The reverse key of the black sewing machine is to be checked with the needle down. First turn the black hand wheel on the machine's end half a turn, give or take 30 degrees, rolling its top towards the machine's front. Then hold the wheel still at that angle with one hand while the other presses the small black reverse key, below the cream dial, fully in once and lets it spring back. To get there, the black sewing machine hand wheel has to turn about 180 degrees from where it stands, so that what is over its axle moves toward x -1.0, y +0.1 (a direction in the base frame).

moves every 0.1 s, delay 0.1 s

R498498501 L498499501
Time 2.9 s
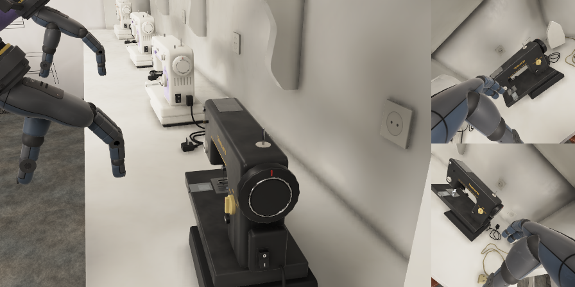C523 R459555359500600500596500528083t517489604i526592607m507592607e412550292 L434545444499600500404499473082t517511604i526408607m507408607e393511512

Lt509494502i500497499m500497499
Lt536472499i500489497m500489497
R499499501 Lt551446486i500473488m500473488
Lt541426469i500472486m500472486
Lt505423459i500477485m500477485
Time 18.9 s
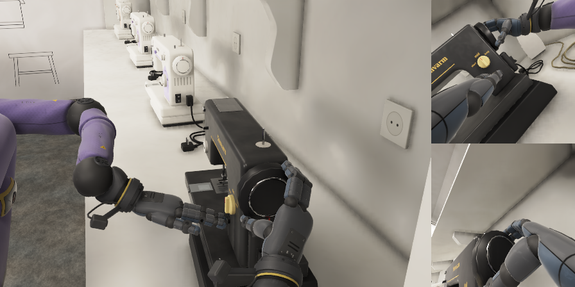C523 R521583393480499598565425512083t517486603i526593606m507594606e446623355 L483621413535594499406535502026t552412563i526370584m507370584e423584487

Rm500495501 Lm500501500
R498499501
Rt500505501i500491501m500494501 Lm500502501
Rt500514503i500484502m500490501 L496499501500500501500i500501501m500500501
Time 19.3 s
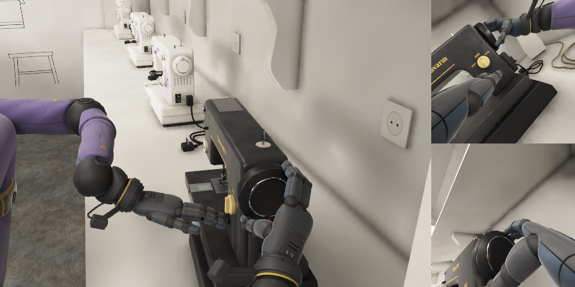C523 R521583393481498598566425512083t517487602i526593606m507593606e446624355 L483621413535594499406535502025t552412563i526371584m507371584e423584487

Rt500523504i500477502m500487502 L491499500i500501502m500501501
L485498499
Rm500487502 L478496498i500499500m500500501
L474492500m500499500
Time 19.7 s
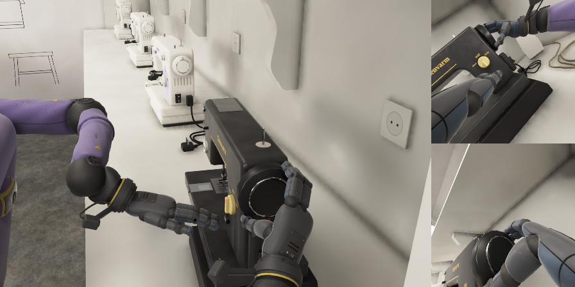C523 R521583393481499598566425512083t517488603i526593606m507593606e446623355 L478620413534594499406534502025t552412563i526371586m507371586e423584488

L471489502i500499499m500499499e500493506
L474488503
L480488504
L487491504
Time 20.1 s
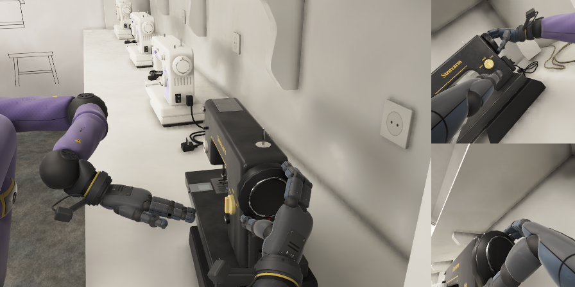C523 R521583393481499598565425512083t517488603i526593606m507593606e446624355 L468617413534594499406534502026t552412563i526370585m507370585e423582490

hold
hold
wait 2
Rt499514503i500485502m500492502
Rt500503501i500497501m500498501
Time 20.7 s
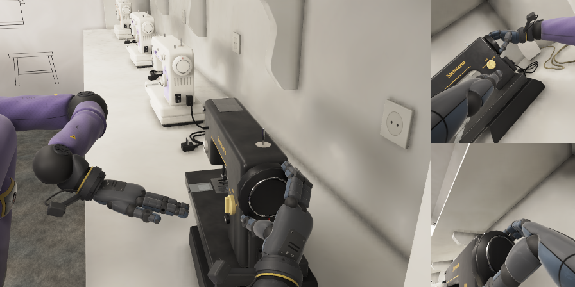C523 R521583393480499598565425512083t517487603i526594606m507594606e446624355 L466615414534594499406534502026t552412563i526370585m507370585e423581491

Rt500498499i500501499m500501499
R498498501t500496498i500503498m500503498
Rt499494497i500507495m500506496
Rt500492495i500508494m500508494
Rt499495497i500506496m500506496
Ri500502498m500502498
